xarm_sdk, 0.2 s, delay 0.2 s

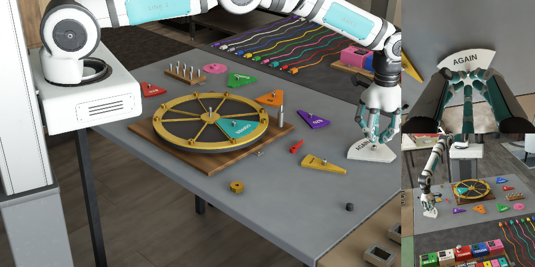R 761 -194 54, 0 0 -100, 65 -76 0, 19, tips 0 -18 146, 17 -5 146, 10 14 146, -11 14 146, -16 -5 146. Base. Camera -122 -1047 725, 36 79 -50, 91 -42 -2
arm.set_servo_cartesian([761.5, -194.3, 54.5, 180.0, 0.0, 40.3])
arm.set_gripper_position(103)
arm.move_thumb(0.0, -17.6, 146.5)
arm.move_index(17.0, -5.3, 146.2)
arm.move_middle(10.2, 13.9, 146.4)
arm.move_ring(-10.6, 14.5, 146.5)
arm.move_little(-16.4, -5.1, 146.0)
base.move(0.0, 0.0, 0.0)

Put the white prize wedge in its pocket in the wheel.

arm.set_servo_cartesian([762.3, -193.3, 48.5, 179.8, -0.1, 40.1])
arm.set_gripper_position(104)
arm.move_thumb(0.0, -18.4, 147.1)
arm.move_index(17.0, -5.3, 146.1)
arm.move_middle(10.7, 14.6, 146.4)
arm.move_ring(-11.3, 15.2, 147.0)
arm.move_little(-16.5, -5.3, 146.0)
